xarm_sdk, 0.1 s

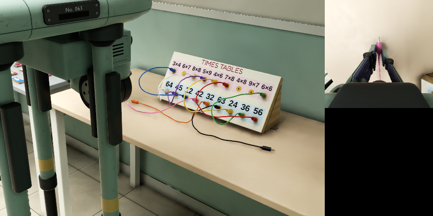R 635 382 44, 4 18 -98, 97 -25 0, 13. Base. Camera -420 -721 636, 71 57 -40, 64 -77 3
arm.set_servo_cartesian([635.5, 382.5, 43.7, -179.9, -10.4, 75.3])
arm.set_gripper_position(91)
base.move(0.0, 0.0, 0.0)

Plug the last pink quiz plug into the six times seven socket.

arm.set_servo_cartesian([643.7, 365.2, 97.2, -179.9, -5.9, 64.6])
arm.set_gripper_position(3)
base.move(0.1, 0.0, 0.0)
